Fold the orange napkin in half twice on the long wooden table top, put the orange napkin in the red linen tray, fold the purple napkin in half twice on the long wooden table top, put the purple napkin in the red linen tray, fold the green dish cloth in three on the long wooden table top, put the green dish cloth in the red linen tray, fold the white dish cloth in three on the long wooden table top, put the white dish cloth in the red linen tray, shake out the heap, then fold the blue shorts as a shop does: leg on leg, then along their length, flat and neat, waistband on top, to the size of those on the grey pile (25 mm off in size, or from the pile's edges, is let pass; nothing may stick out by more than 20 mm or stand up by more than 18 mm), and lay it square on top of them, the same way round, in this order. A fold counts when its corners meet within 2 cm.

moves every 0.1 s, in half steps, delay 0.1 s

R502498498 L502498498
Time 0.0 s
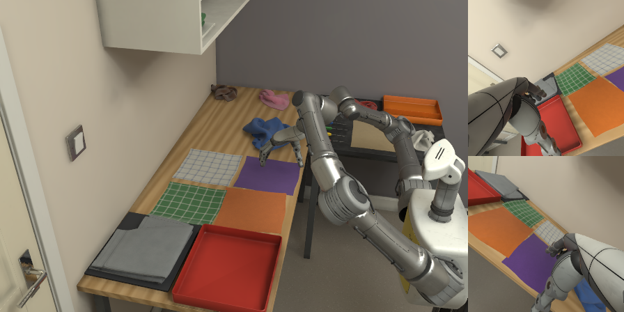C532 R578752673500600500401500515104t509490633i525612635m507613635r489613631e676747690 L540715578500600500599500485104t509510633i525388635m506387635r489387631e571690491

R502494498 L502496498
R502488498e500488500 L502488496e498492504
R502476498e500478500 L502476496e498480502
R502466496e500466500 L502466496e498468502
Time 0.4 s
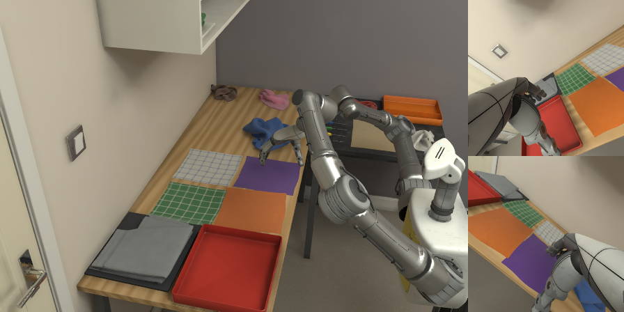C532 R578750673500600500401500515104t509490633i525612635m507613635r489613631e676745690 L540712578500600500599500485104t509510633i525388635m506387635r489387631e571687491

R502458496e500458500 L502458498e500462504
R502448498e498452500 L502450498e502458506
R502446498e498452500 L502448498e502458506
R502450498e498452500 L502450498e500458506
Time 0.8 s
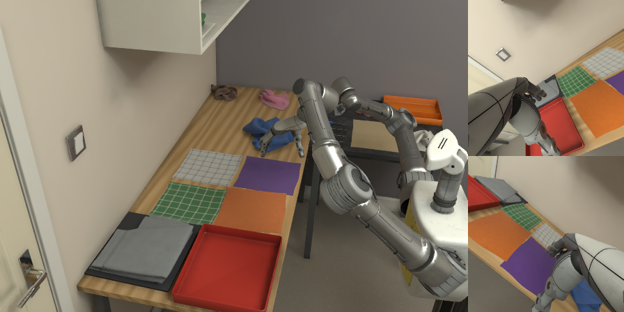C532 R578740673500600500401500515104t509490633i525612635m507613635r489613631e676735690 L540702578500600500599500485104t509510633i525388635m506387635r489387631e572678491

R502454498e500454500 L502454496e500458504
R502454498e500456500 L502456496e500460504
R502458496e500458500 L504458498e498462504
R502458496e500456500 L504458498e498460504
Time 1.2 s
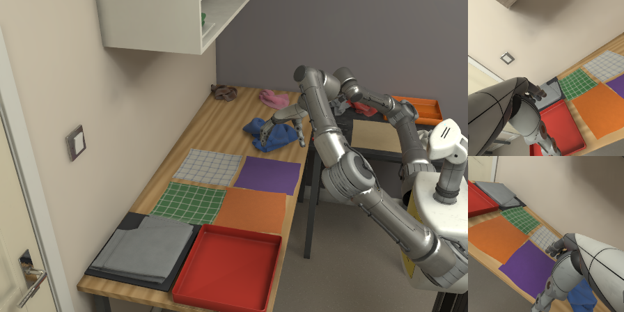C532 R578731673500600500401500515104t509490633i525612635m507613635r489613631e676726690 L540693578500600500599500485104t509510633i525388635m506387635r489387631e572669491

R502456498e500456500 L502456498e498458504
R502452498e500454500 L502454496e500458504
R502456498e500456500 L502456496e498460504
R502456498e500456500 L502456496e498460504
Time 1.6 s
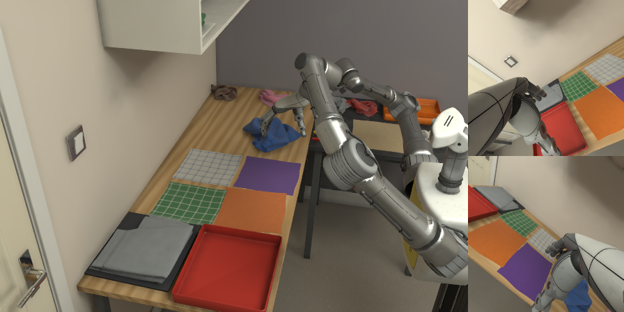C532 R578722673500600500401500515104t509490633i525612635m507613635r489613631e676717690 L540684578500600500599500485104t509510633i525388635m506387635r489387631e572660491

R502454498e500456500 L502456498e498458504
R502452496e500452500 L502452498e500456504
R504454496e500454500 L502454498e500458504
R504454496e500454500 L502454496e500458504
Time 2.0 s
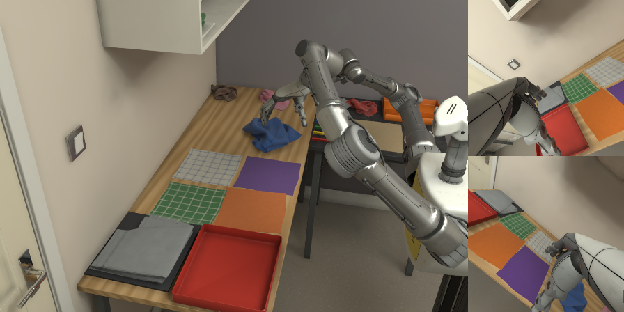C532 R578712673500600500401500515104t509490633i525612635m507613635r489613631e676708690 L540674578500600500599500485104t509510633i525388635m506387635r489387631e572651491

R502454498e500456500 L502456496e498460504
R502454498e500454500 L502456496e498460504
R502456498e500456500 L502458498e498460504
R502458496e500458500 L504458498e498460504
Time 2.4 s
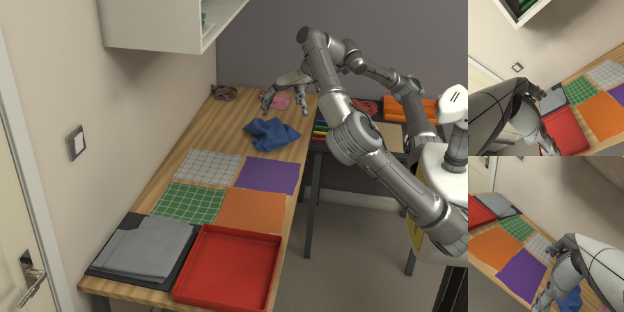C532 R578703673500600500401500515104t509490633i525612635m507613635r489613631e676698690 L539665578500600500599500485104t509510633i525388635m506387635r489387631e572641491

R502464496e500462500 L504464496e496462502
R502472498e502470500 L502472496e496470500
R502482498e502482500 L502484496e496482502
hold
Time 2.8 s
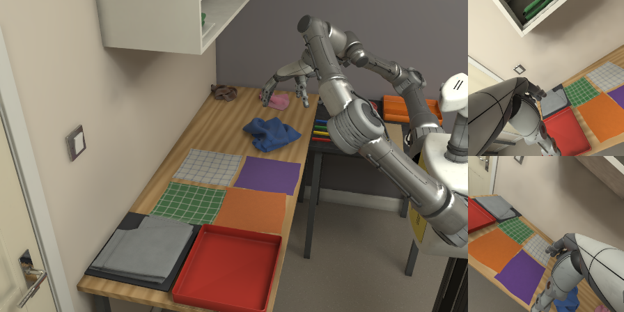C532 R578697673500600500401500515104t509490633i525612635m507613635r489613631e677692690 L540660578500600500599500485104t509510633i525388635m506387635r489387631e571635491

hold
L502496498
hold
hold
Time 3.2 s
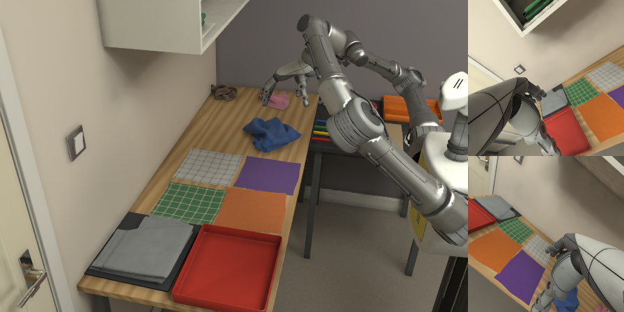C532 R578697673500600500401500515104t509490633i525612635m507613635r489613631e676692690 L540660578500600500599500485104t509510633i525388635m506387635r489387631e571635491

B500499500
B500494500
B501485500
B502476500
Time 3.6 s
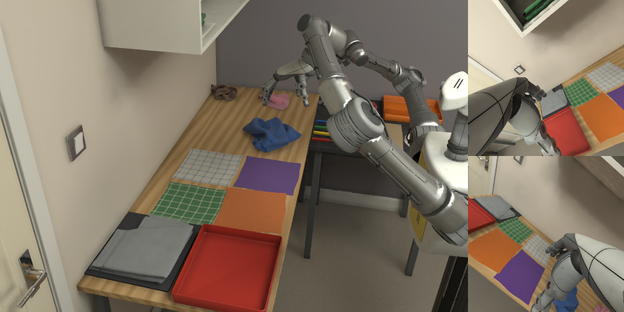C532 R578697675500600500401500515104t509490633i525612635m507613635r489613631e677692693 L540660580500600500599500485104t509510633i525388635m506387635r489387631e571635494

B502468500
B502461500
B502454500
B503448500
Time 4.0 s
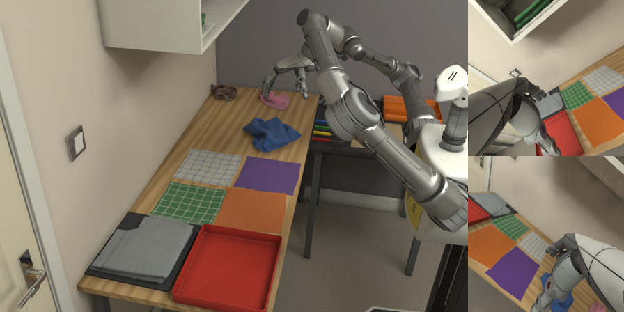C532 R580697692500600500401500515104t509490633i525612635m507613635r489613631e678692709 L541660597500600500599500485104t509510633i525388635m506387635r489387631e573635510

B503444500
B503441500
B503439500
B504438500
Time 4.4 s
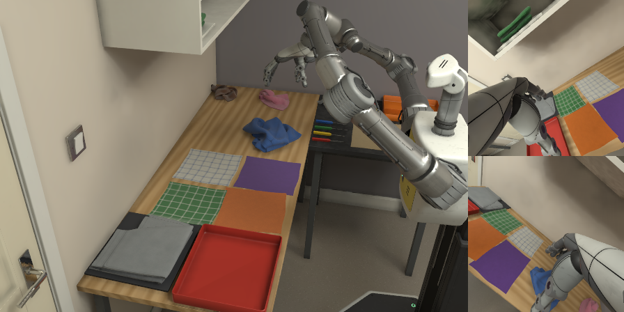C532 R582697717500600500401500515104t509490633i525612635m507613635r489613631e681692733 L544660622500600500599500485104t509510633i525388635m506387635r489387631e575635534

B504439500
B503441500
B503445500
B503450500
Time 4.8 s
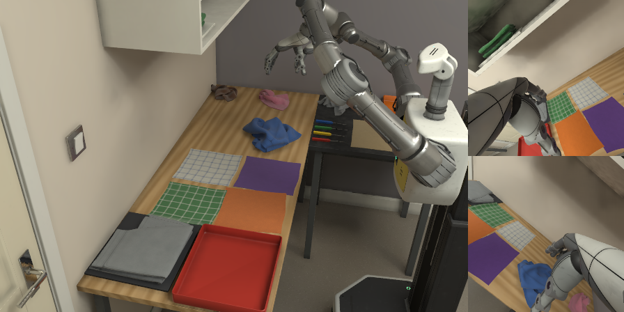C532 R585697742500600500401500515104t509490633i525612635m507613635r489613631e683692758 L546660647500600500599500485104t509510633i525388635m506387635r489387631e578635559

B502456500
B502463500
B502470500
B501479499
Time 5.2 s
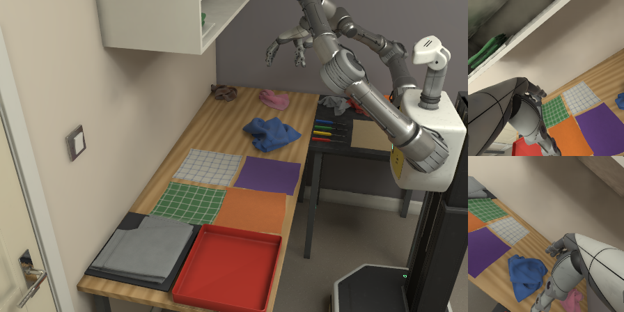C532 R587697758500600500401500515104t509490633i525612635m507613635r489613631e685692774 L548660663500600500599500485104t509510633i525388635m506387635r489387631e579635575

B500488500
hold
hold
hold
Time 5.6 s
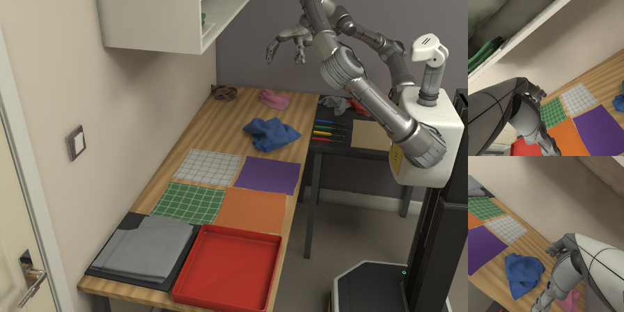C532 R587697761500600500401500515104t509490633i525612635m507613635r489613631e685692777 L548660666500600500599500485104t509510633i525388635m506387635r489387631e580635578

hold
hold
hold
hold
